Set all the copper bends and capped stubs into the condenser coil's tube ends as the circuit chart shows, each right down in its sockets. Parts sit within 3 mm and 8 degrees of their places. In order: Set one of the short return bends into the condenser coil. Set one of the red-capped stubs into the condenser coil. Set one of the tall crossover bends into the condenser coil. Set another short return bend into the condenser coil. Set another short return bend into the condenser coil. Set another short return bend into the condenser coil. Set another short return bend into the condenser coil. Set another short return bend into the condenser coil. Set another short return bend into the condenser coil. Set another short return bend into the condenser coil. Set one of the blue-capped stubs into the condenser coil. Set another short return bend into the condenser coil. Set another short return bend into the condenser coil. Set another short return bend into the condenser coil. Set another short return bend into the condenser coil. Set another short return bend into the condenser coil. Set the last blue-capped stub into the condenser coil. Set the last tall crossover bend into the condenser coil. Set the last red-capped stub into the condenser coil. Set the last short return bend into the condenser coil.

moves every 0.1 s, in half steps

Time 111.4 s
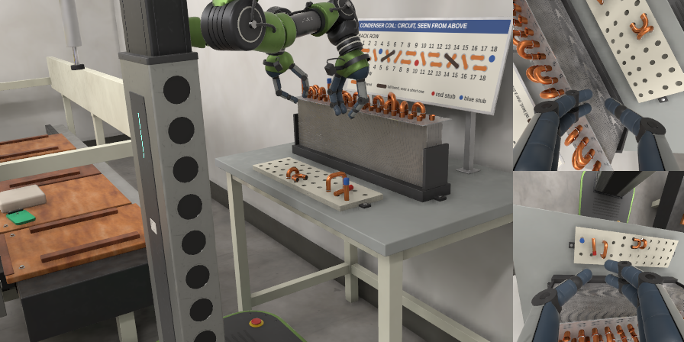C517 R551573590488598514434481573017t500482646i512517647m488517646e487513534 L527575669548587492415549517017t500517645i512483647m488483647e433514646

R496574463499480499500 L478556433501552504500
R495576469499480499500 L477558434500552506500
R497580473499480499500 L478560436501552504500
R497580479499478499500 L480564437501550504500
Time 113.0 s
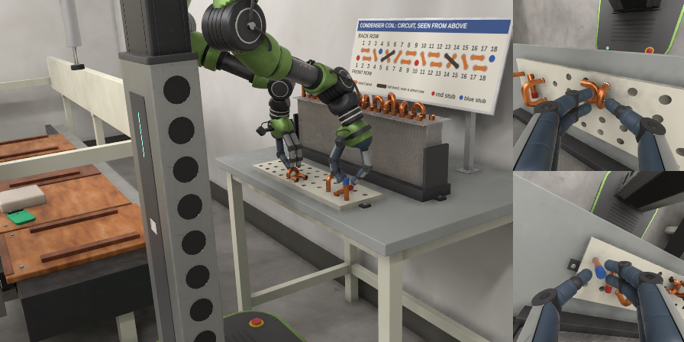C517 R550614583486599509417483553017t500482646i512517647m488517646e487513537 L517620639520591463457542580017t500517645i512483647m488483647e441516655

hold
hold
hold
hold
R499500501t500505500i500495500m500496500 L500498503t500497501i500505500m500505500
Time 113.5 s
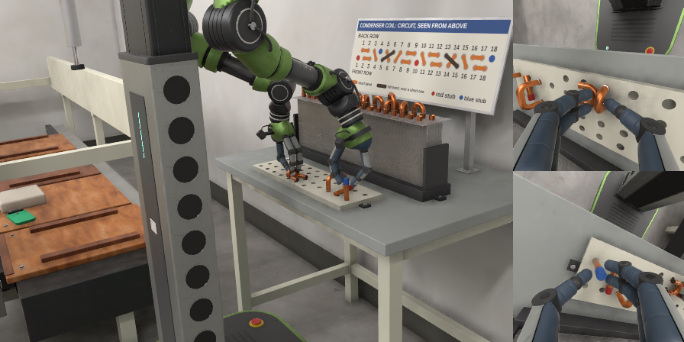C517 R550614583486599509417483553017t500482646i512517647m488517646e487514537 L517621639520591463457542580017t500517645i512483647m488483647e442516655

R499500501501500501500t500506500i500494500 L501498504t500496501i500506500m500506500
Rt500506500i500494500m500495500 Lt500495500i500506500m500506500
Rt500506500i500494500m500495500 Lt500494500i500506500m500506500
Rt500501500i500497500m500495500 Lt500498499i500502499m500502499
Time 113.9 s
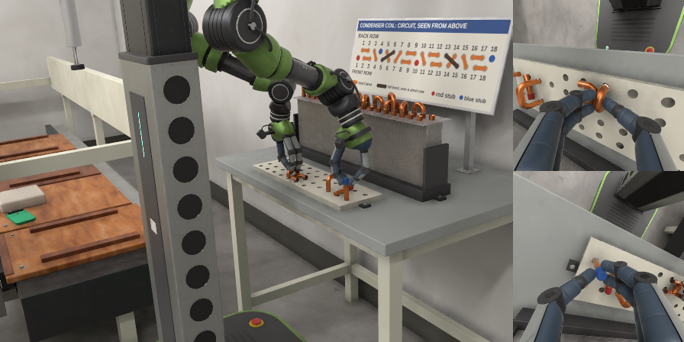C517 R550614583485598510417482553007t500488646i512511647m488512647e487514538 L518621639520591463457542580008t500514646i512488648m488488648e442516655

Rt500503498i500497498m500498499 Lt500494498i500504498m500505498
Rt500507496i500495497m500496498 Lt500491495i500507496m500507496
Rt500511495i500493497m500495497 L500496500t500489495i500508496m500508496
R499490499i500493497m500494497 L499480499
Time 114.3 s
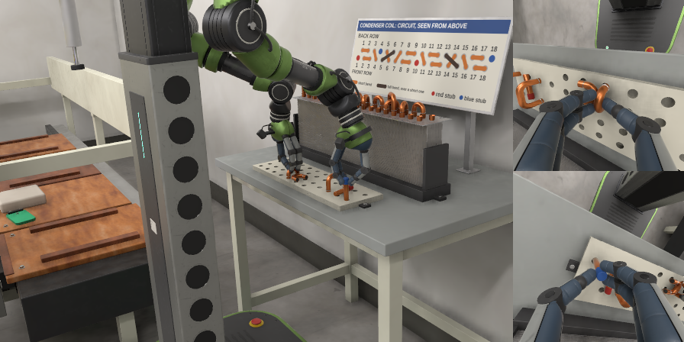C517 R550614583485598510417482553004t500489645i512510647m488511646e487514538 L518621639520591463457542580007t500513645i512489646m488489647e442516655

R497476500i500492497 L500460500m500508497
R499456499 L501430499499492499500t500491496
R500438500t500508497 L507404499499482499500
R506420500500504500500 L511394498497468500500
